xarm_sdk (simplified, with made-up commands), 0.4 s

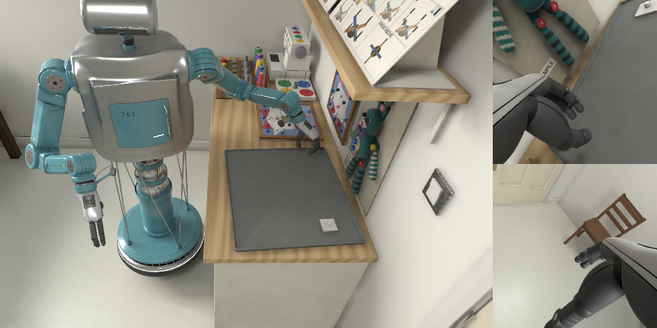R 422 -185 46, 0 0 -100, 100 0 0, 96, tips 15 -12 123, 21 106 124, 4 106 125. L 243 632 77, 0 0 -100, -64 -76 0, 27, tips 15 -25 124, 24 -68 125, 6 -68 125. Base. Camera 1211 4 986, -69 26 -67, 30 95 6
right.set_servo_cartesian([422.2, -185.1, 46.5, -180.0, 0.1, 90.0])
right.set_gripper_position(850)
right.move_thumb(15.0, -12.0, 123.1)
right.move_index(21.2, 105.6, 124.3)
right.move_middle(4.0, 106.3, 125.3)
left.set_servo_cartesian([242.6, 632.3, 76.6, 179.9, -0.1, -40.2])
left.set_gripper_position(243)
left.move_thumb(15.0, -25.5, 124.1)
left.move_index(24.3, -67.9, 125.2)
left.move_middle(6.0, -67.8, 125.1)
base.move(0.0, 0.0, 0.0)

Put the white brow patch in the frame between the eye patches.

right.set_servo_cartesian([422.4, -184.9, 46.6, -180.0, 0.0, 90.0])
left.set_servo_cartesian([357.7, 613.8, 76.5, 180.1, -0.3, -40.3])
left.set_gripper_position(245)
left.move_thumb(14.6, -25.9, 124.1)
left.move_index(24.3, -68.0, 125.2)
left.move_middle(5.9, -67.1, 125.1)
base.move(-0.2, 0.1, 0.0)
